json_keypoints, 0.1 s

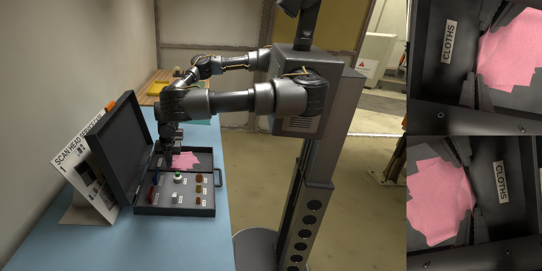R 552 -37 41, -3 17 -98, 99 12 -1, 3. L 542 50 40, 2 -17 -98, -99 -12 1, 3. Base. Camera 284 967 697, 10 -87 -47, -99 -13 3
{"right": {"points": [555.4, -57.2, 158.8, 540.3, -38.2, 40.7, 563.5, -35.3, 40.5]}, "left": {"points": [540.5, 70.2, 157.9, 531.0, 48.2, 39.8, 553.5, 51.0, 39.6]}, "base": [0.0, 0.0, 0.000]}

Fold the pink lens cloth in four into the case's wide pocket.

{"right": {"points": [586.2, -52.9, 150.6, 573.4, -33.7, 32.4, 593.3, -31.2, 32.4]}, "left": {"points": [571.2, 74.6, 149.7, 561.5, 52.3, 31.5, 585.9, 55.4, 31.5]}}
